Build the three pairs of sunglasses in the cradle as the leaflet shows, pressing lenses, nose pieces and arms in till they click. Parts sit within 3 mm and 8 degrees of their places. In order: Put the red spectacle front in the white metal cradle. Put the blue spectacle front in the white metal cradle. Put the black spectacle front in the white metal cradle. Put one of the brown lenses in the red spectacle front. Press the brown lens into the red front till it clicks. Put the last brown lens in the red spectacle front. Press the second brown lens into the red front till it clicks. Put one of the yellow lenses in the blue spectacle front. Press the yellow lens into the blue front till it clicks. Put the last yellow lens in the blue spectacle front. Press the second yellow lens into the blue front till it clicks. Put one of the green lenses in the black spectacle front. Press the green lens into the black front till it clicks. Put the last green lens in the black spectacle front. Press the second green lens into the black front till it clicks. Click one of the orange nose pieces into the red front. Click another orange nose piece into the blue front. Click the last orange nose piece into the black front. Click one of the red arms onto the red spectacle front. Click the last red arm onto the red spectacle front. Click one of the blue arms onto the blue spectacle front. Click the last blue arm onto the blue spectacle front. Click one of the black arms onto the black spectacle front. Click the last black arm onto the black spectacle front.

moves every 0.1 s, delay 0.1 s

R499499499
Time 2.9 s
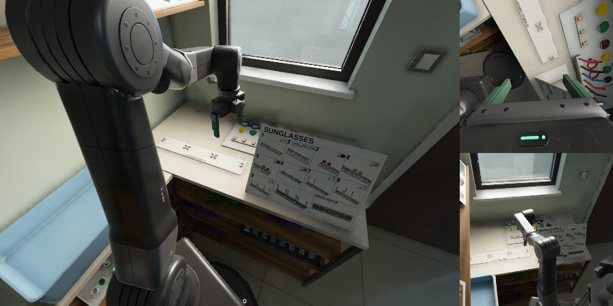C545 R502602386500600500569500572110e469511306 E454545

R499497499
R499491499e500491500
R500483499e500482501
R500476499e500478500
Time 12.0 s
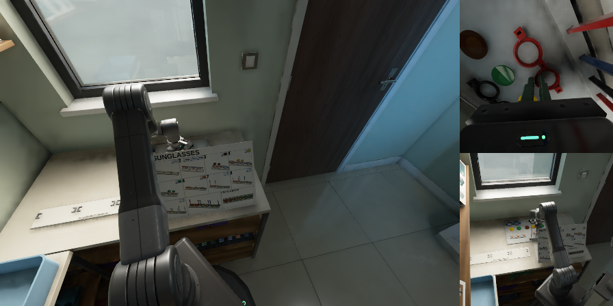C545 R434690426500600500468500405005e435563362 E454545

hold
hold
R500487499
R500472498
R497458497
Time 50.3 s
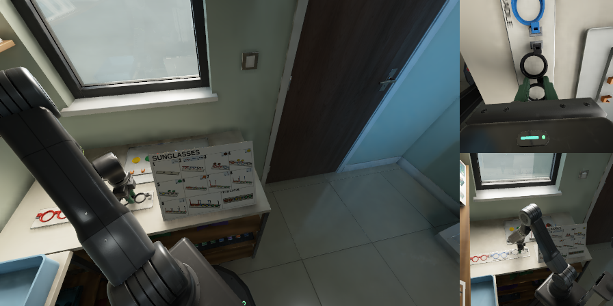C545 R392684362500600500479500598027e405541327 E454545

R501508499
R501507499
R501506499
R500505499
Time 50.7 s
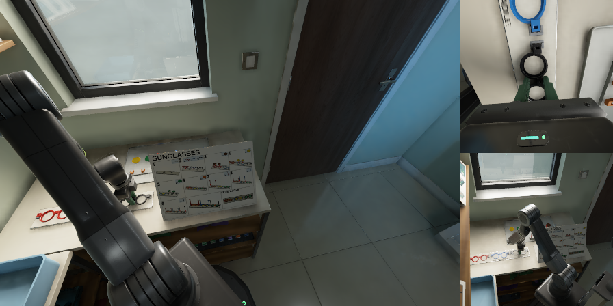C545 R392688362500600500479500598027e403543328 E454545

hold
hold
hold
R501501500500500501510
R501501500500500501509
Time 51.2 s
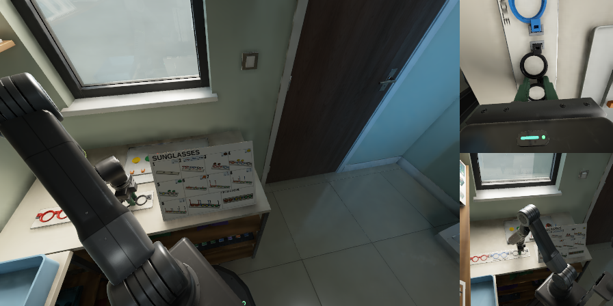C545 R392689362500600500479500598027e403544329 E454545

hold
hold
hold
R501500499
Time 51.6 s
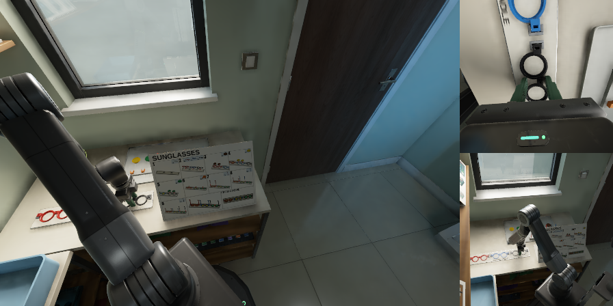C545 R392689362499600500479500598036e403544329 E454545

hold
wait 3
R501487499
R500474501
R500464509
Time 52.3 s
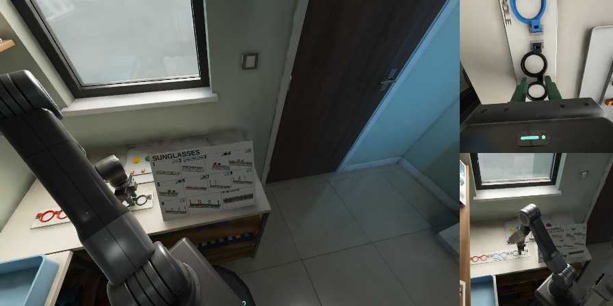C545 R393685362499600500479500598036e404543328 E454545

R500464519500500500504
R499475534500501499500
R499488548500502499507
R502495558500502500500
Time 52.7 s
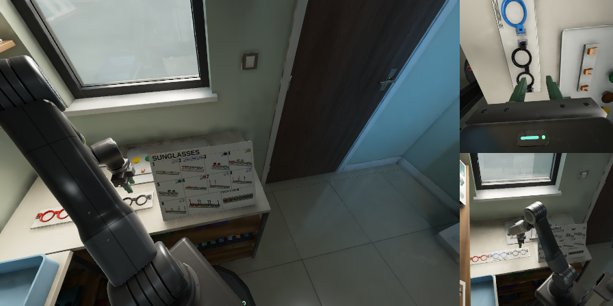C545 R392673373500600500480500598043e411536326 E454545

R506497562500503500504
R511497562500503500500
R514497561501503500503
R519497560501503500500
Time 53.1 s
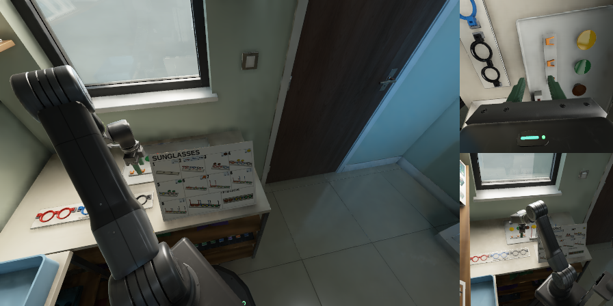C545 R396672403500600499485501599050e416547342 E454545

R522498558501503500504
R525500554501503500500
R524503547501502500500
R518509532
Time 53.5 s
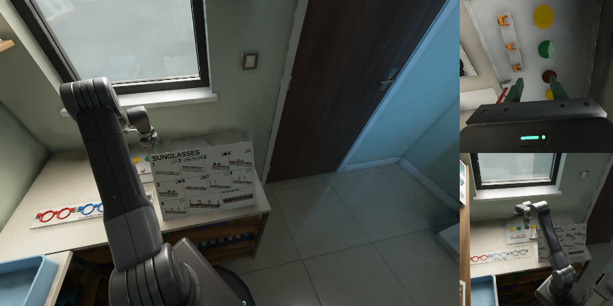C545 R405672425500600499488501599054e421555351 E454545

R510513516
R503509505
hold
R500499499
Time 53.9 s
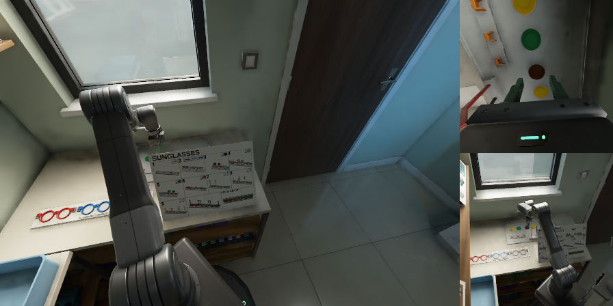C545 R409676431500600500489500599054e424563358 E454545

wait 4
R499499498
hold
R500498498
hold
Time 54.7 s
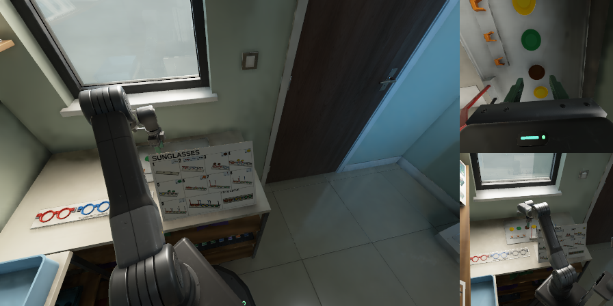C545 R409676431500600500489500599054e423563358 E454545

hold
R499512499
R499525499
R499527499
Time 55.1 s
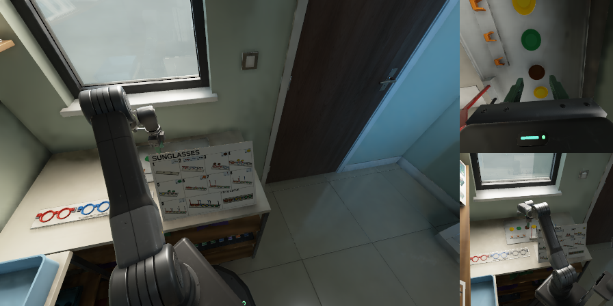C545 R409678431500600500489500599054e423564358 E454545

R500520499
R500511498
hold
R500499499
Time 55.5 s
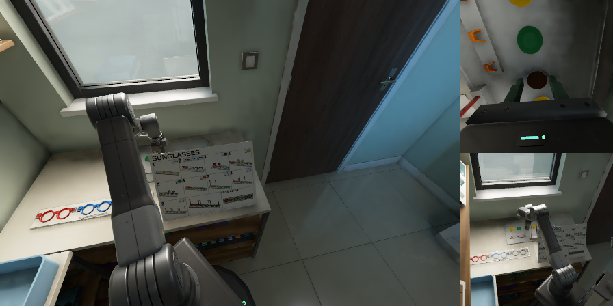C545 R409687431500600500489500599054e422570360 E454545

R500499499500501500485
hold
hold
hold
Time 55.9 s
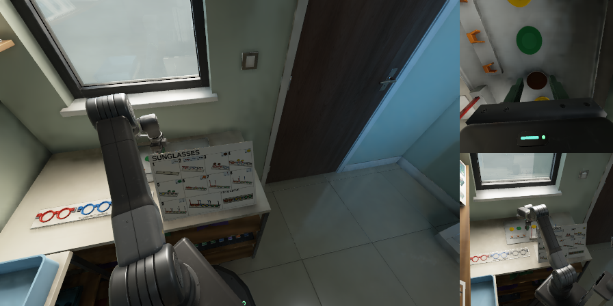C545 R408687431500600500490500599053e422570361 E454545

hold
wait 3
R500485499
R499471498
R492463492
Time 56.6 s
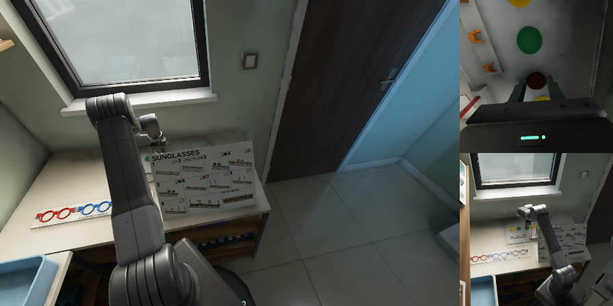C545 R409686431500600500490500599043e422568360 E454545

R482466483500499500500
R469478472
R459492463
R452500458500499500500
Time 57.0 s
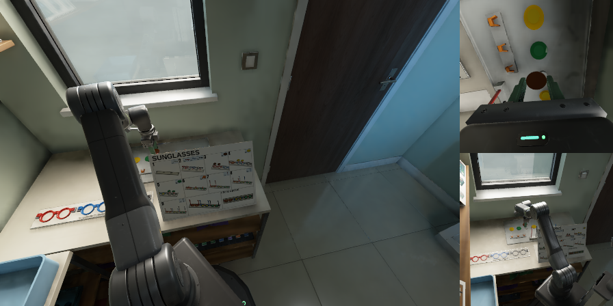C545 R401672425500600500489500599043e419558353 E454545

R450502456500498500500
R450502456
R451502456500499500500
R451502456500498500500
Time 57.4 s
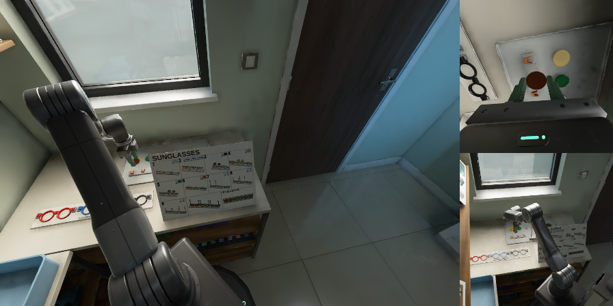C545 R377673404500600501487500599043e405553339 E454545

R451503456
R450503456499498501500
R450503456
R451503457500498500500
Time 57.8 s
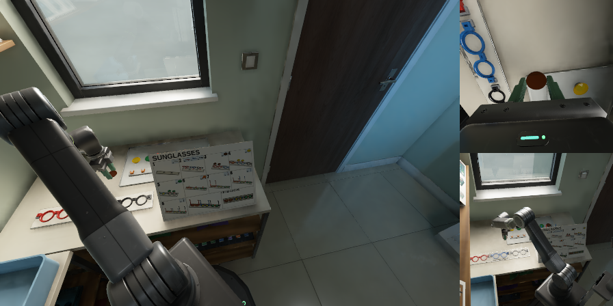C545 R358675388500600500484500599043e396553331 E454545

R451503457
R451503456500499501500
R451503456500498501500
R451503457
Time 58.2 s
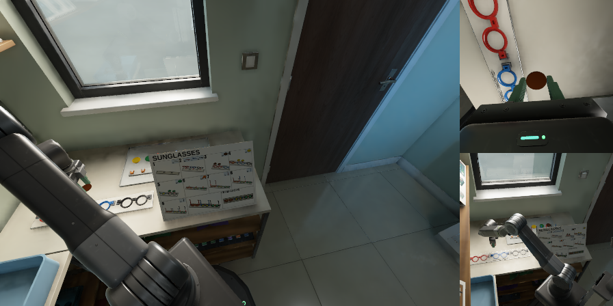C545 R336676369500600500482500598043e384556319 E454545

R451503457499499500500
R453506459499499500500
R458509463500499501500
R471513474500499501500
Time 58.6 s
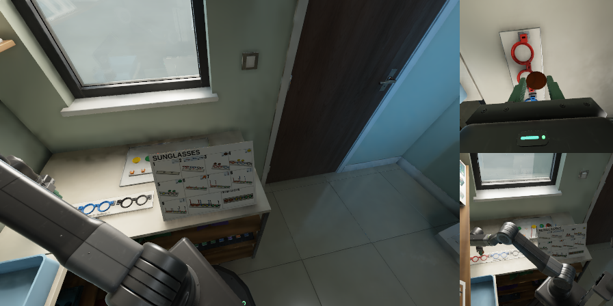C545 R314679351501600500480500598043e374563308 E454545

R484515485
R494510494
hold
hold
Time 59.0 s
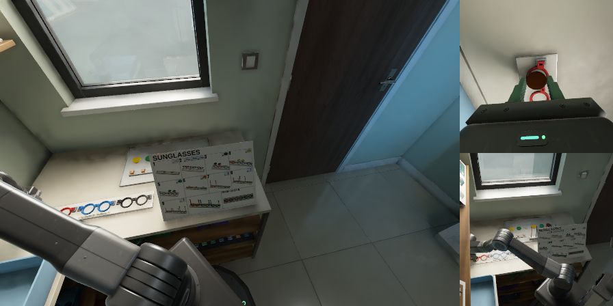C545 R305684343500600500479500598043e369570303 E454545

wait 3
R502499501
R503499502
hold
hold
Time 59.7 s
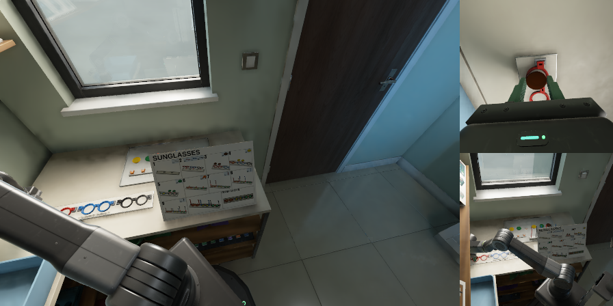C545 R306684343500600500479500598043e369570304 E454545

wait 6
R500502500
R500505501
R500506501
R501505501500500500510
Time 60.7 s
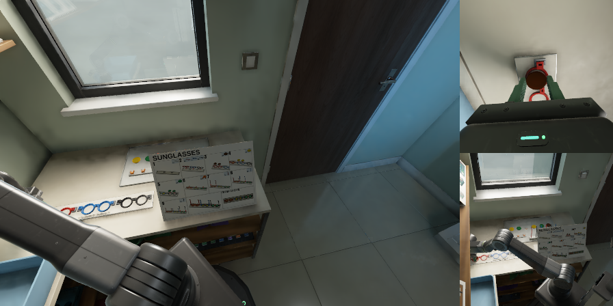C545 R305686343500600500479500598043e368571304 E454545

R501502500500500500505
hold
hold
hold
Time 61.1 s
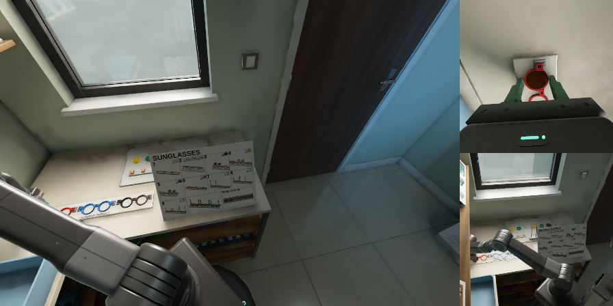C545 R305687343500600500479500598052e368572304 E454545

hold
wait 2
R502497500
R502495500500500500469
hold
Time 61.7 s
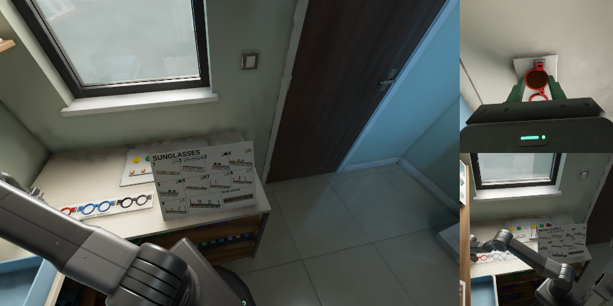C545 R305686343500600500479500598048e368572304 E454545

R501497500
hold
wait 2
R501500500
R501503500
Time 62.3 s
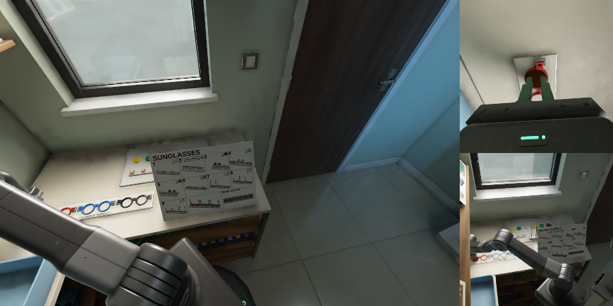C545 R305686343501600500479500598017e368572304 E454545

R501505500
hold
R502501500
hold
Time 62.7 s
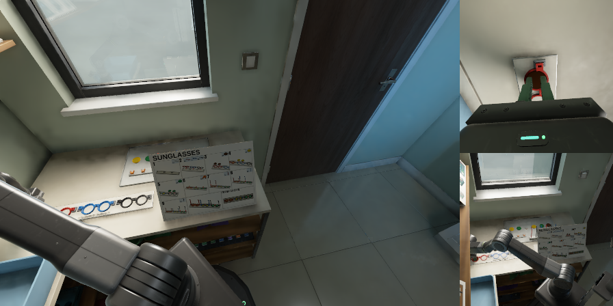C545 R305687344500600500479500598017e368573304 E454545

hold
R501504500
R501506500
R502509500
R502512500
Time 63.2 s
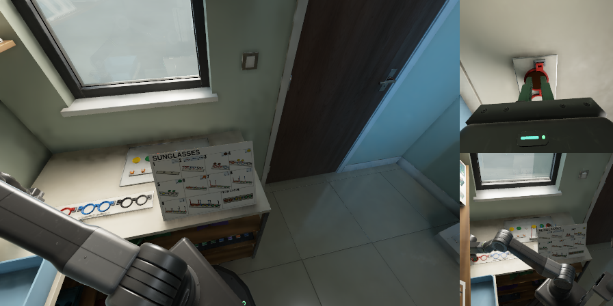C545 R305687344500600500479500598017e367573304 E454545

hold
hold
R502498500
R503484501
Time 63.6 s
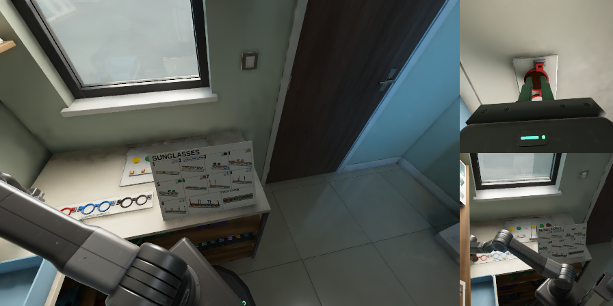C545 R305688344500600500479500598017e367573305 E454545

R506466504
R514457509500500501503
R527467519
R539482528500501500506
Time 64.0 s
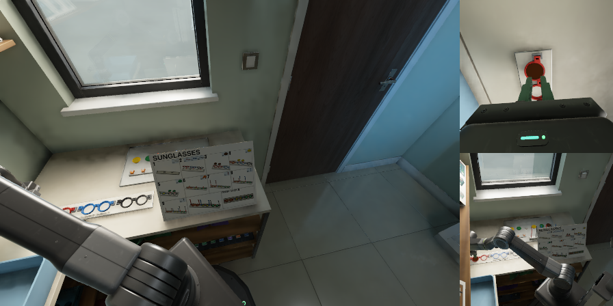C545 R308676346500600500480500598017e372564304 E454545

R546492535
R551497537
R552499538500501500500
R552499538500501500505
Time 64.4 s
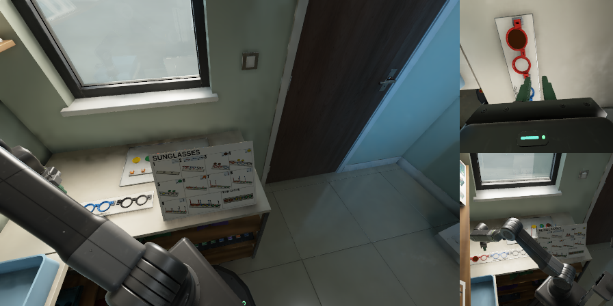C545 R327672360500600500480500598023e382554313 E454545

R552498538
R553499538500501499503
R552499538
R552499539501501500503
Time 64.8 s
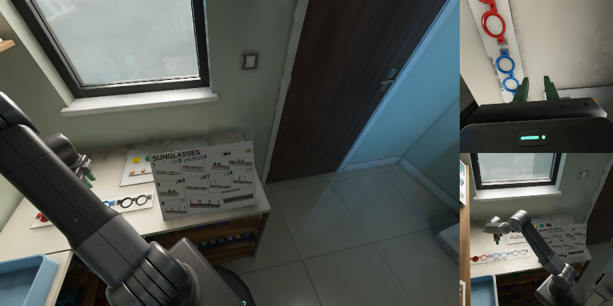C545 R349671376500600499482501598031e392550323 E454545

R552499538501502500500
R552499538500502500503
R551499538
R552499538501501499503
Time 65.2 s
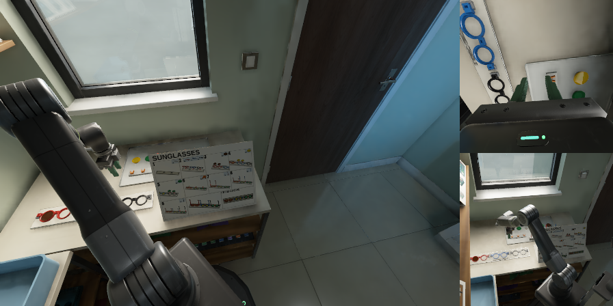C545 R372671393499600500484500599037e404548334 E454545

R552499537501501499500
R552499536500501500503
R553499535500501500500
R554499534
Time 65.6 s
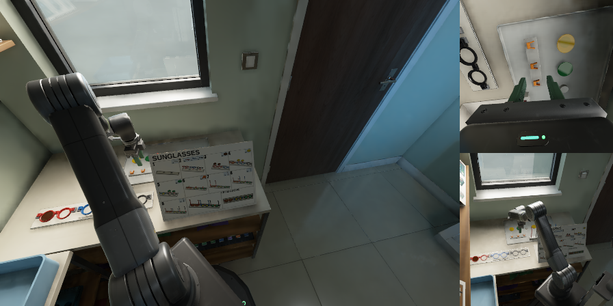C545 R394671410500600500485500599043e416550345 E454545

R554498533501502499500
R555498531501502500505
R556499529500501500500
R557499528500501500503
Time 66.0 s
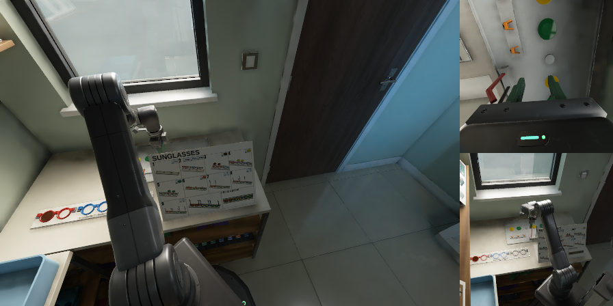C545 R418671424500600500487500599048e429553353 E454545

R558498526
R558499524501501499503
R556501522
R551505518
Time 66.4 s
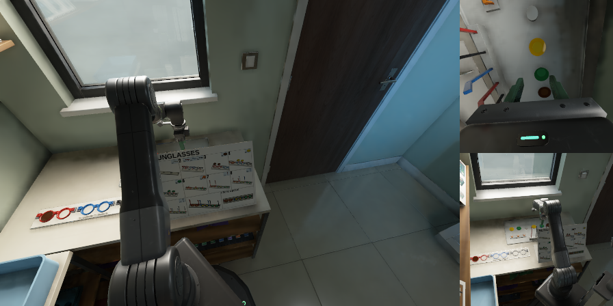C545 R443671436500600500489500599054e442558361 E454545

R536511512
R520514506
R507509502
hold
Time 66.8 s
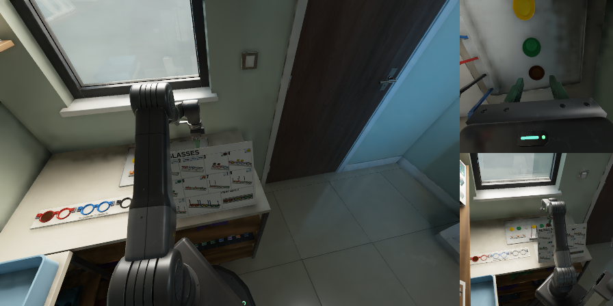C545 R459675442500600500489500599054e451564366 E454545

hold
R500499499
R500501499
R501512499
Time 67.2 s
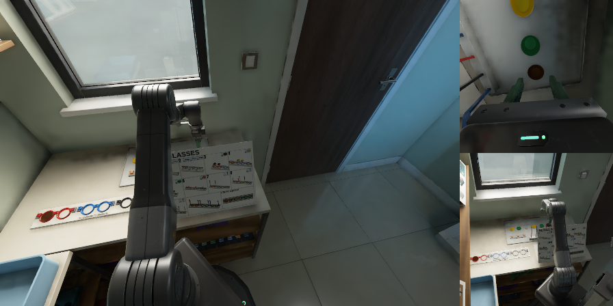C545 R460676443500600500489500599054e451565366 E454545

R502523499
R502525499
R501520498
R500511498
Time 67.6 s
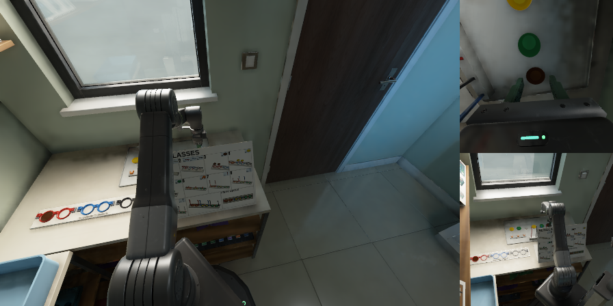C545 R460685442500600500489500599054e451571369 E454545

hold
hold
R500498499500500500486
hold
R500499499
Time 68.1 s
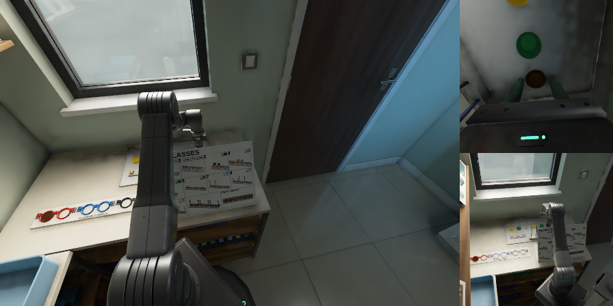C545 R460687442500600500489500599054e451572369 E454545

hold
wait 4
R499499498
hold
hold
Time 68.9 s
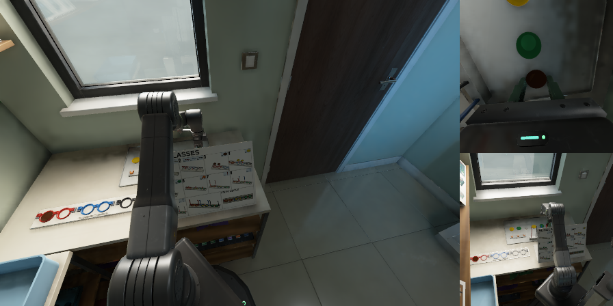C545 R460687442500600500489500599043e451572369 E454545

hold
R500486498
R498473498
R491464495
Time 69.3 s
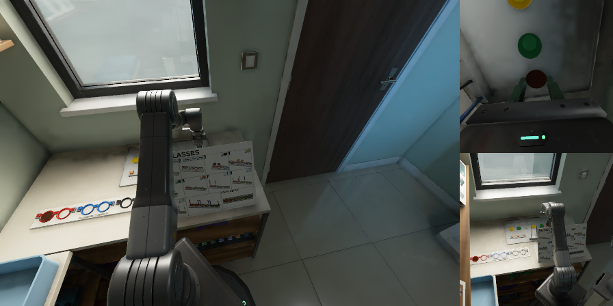C545 R460684442500600500489500599043e451570368 E454545

R481466491
R465476486
R452490480
R444498477500499500500
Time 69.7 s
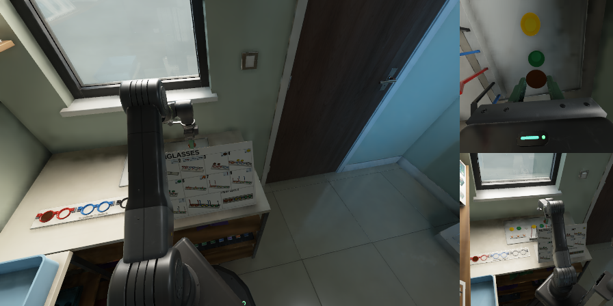C545 R449672438500600500489500599043e447560363 E454545

R442500476
R441502475
R441502475500499501500
R441501475500498501500
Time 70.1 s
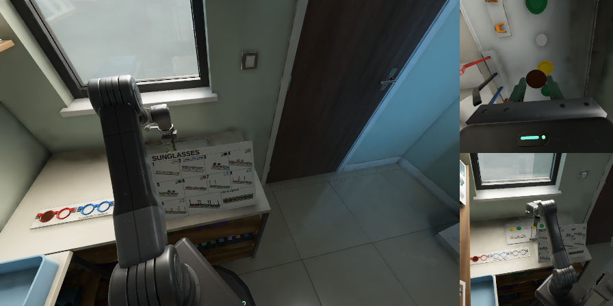C545 R423673428500600500488500599043e433556357 E454545

R442502474
R442502473500499500500
R444502470500499500500
R445501467
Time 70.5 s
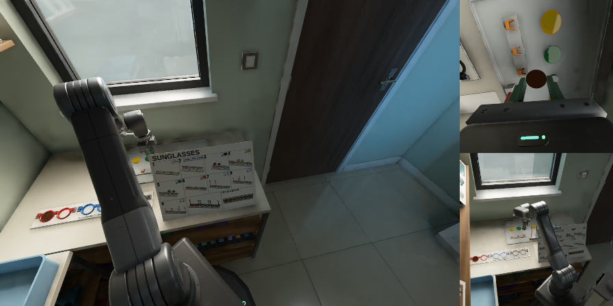C545 R398674417500600500486500599043e419554350 E454545

R446501466500498500500
R448502463
R450502460499499501500
R452502458500499501500
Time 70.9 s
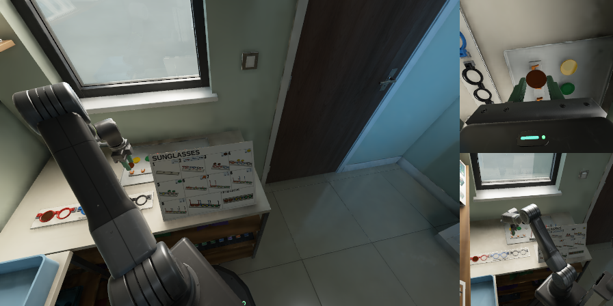C545 R375675402501600500484500599043e406554341 E454545

R453502457500498501500
R455502455
R457501454500499500500
R458501452500499500500
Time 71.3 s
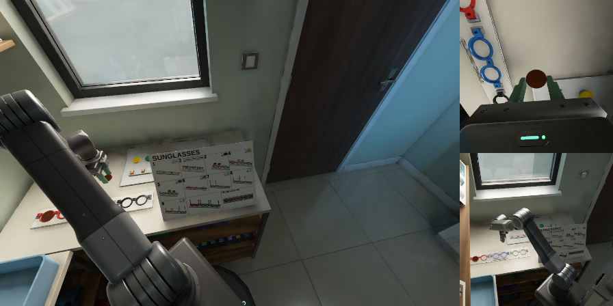C545 R354676383500600500482500598043e395553330 E454545

R458502452
R458502452499499500500
R458503453
R461505455500499501500
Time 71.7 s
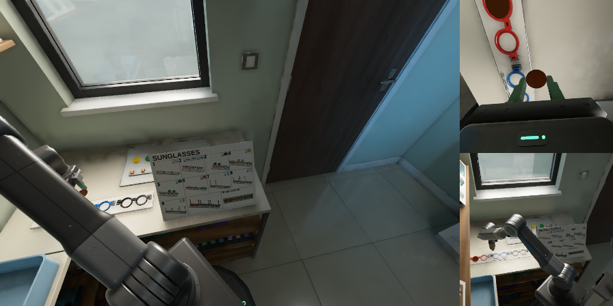C545 R335677362501600500480500598043e385554317 E454545

R465509460
R476512472
R487515484
R495510494
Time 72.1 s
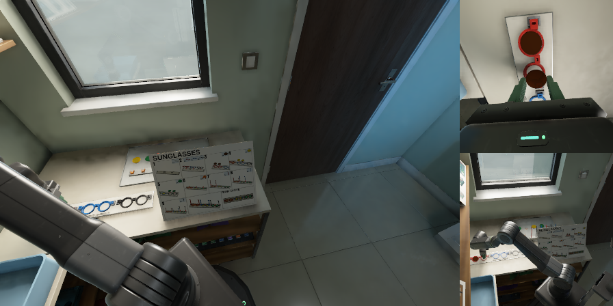C545 R322682348500600500480500598043e377559307 E454545

hold
hold
hold
hold
hold
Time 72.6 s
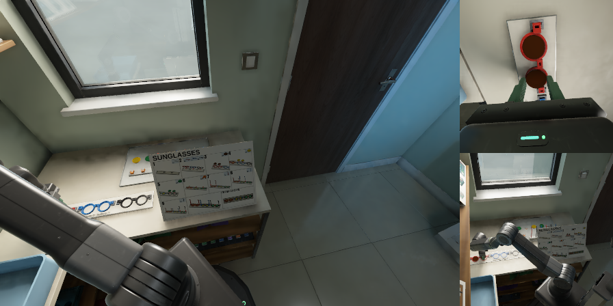C545 R321684347500600500480500598043e375561307 E454545

R502499501
hold
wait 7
R503502500
R504506500
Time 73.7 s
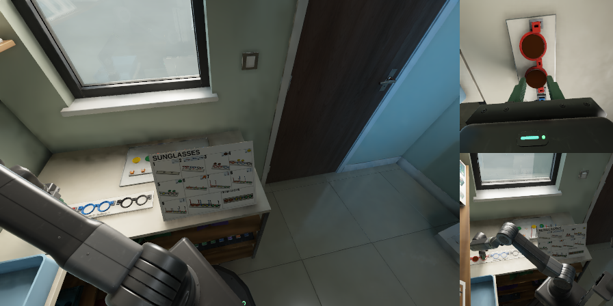C545 R322684347500600500480500598043e375561307 E454545

R503507500
R502505500500500500505
R501502500
hold
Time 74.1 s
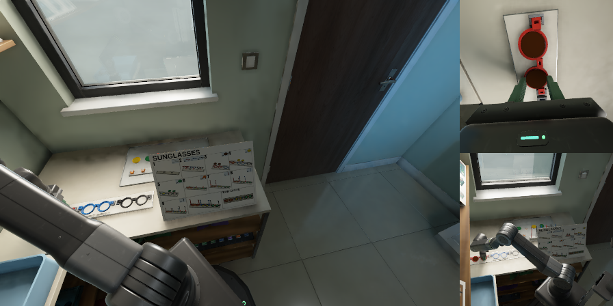C545 R323687347500600500480500598043e375562307 E454545

hold
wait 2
R499497499
R498495499500500500469
hold
